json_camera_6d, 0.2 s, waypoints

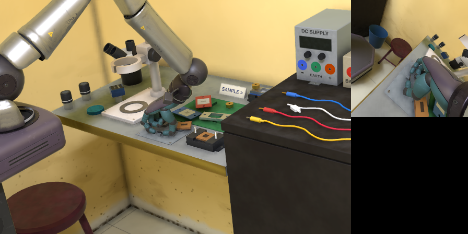R -45 54 1694, 7 89 44, -89 -15 44, 13, tips 17 27 106, 17 67 108, 6 44 74, -10 40 66, -21 39 59. Camera 742, -13 -90 -41
{"arm": {"position": [-0.045, 0.054, 1.694], "rotation": [-0.459, 0.424, -0.781, -0.886, -0.150, 0.439], "gripper": 0.013, "thumb": [0.017, 0.027, 0.106], "index": [0.017, 0.067, 0.108], "middle": [0.006, 0.044, 0.074], "ring": [-0.010, 0.040, 0.066], "little": [-0.021, 0.039, 0.059]}}

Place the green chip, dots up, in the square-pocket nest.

{"arm": {"position": [-0.045, 0.055, 1.695], "rotation": [-0.459, 0.423, -0.781, -0.886, -0.150, 0.439], "gripper": 0.005, "thumb": [0.018, 0.032, 0.106], "index": [0.018, 0.062, 0.108], "middle": [0.006, 0.044, 0.075], "ring": [-0.010, 0.040, 0.065], "little": [-0.021, 0.039, 0.059]}}
